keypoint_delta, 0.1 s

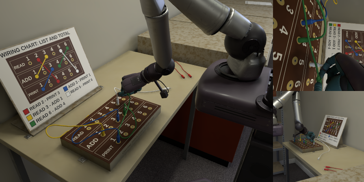R -42 533 840, -26 78 57, -91 0 -42, 1, tips 17 35 105, 18 59 107, 6 45 63, -10 41 56, -22 41 51. Base. Camera 612, 0 52 85, 100 0 0

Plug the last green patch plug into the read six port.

R489472519519525464526525470t501506498i501495498m500500501r500502499l500501500 B500500500
